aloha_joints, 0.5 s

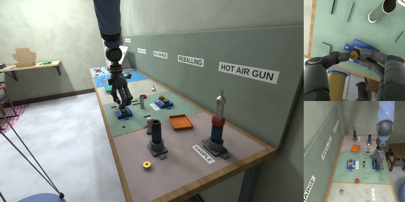R joints 104 23 -130 110 -53 1 -110, 681 -99 44, -1 0 -100, 22 -98 0, 24, tips 0 -24 158, 15 23 160, -15 23 160. Torso joints 751. Base. Camera 465 -853 383, 43 81 -39, 87 -49 -6
[1.811, 0.404, -2.273, 1.916, -0.931, 0.019, -1.926, 0.16, 0.000, -0.024, 0.158, 0.015, 0.023, 0.160, -0.015, 0.023, 0.160, 0.751, 0.000, 0.000, 0.000]

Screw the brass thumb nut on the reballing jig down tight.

[1.878, 0.345, -2.389, 1.925, -0.812, 0.052, -2.854, 0.16, 0.000, -0.024, 0.158, 0.015, 0.023, 0.161, -0.015, 0.023, 0.161, 0.753, 0.000, 0.000, 0.000]
